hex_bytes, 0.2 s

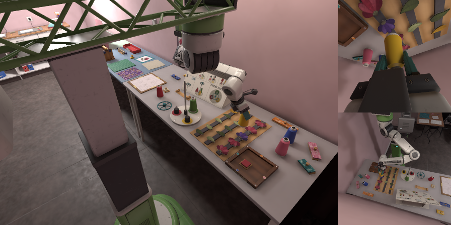R 372 682 818, 46 88 10, -21 0 98, 46. Base. Camera 851, -5 61 79, 100 8 0

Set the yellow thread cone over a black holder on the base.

9359F7715793813709977800800800
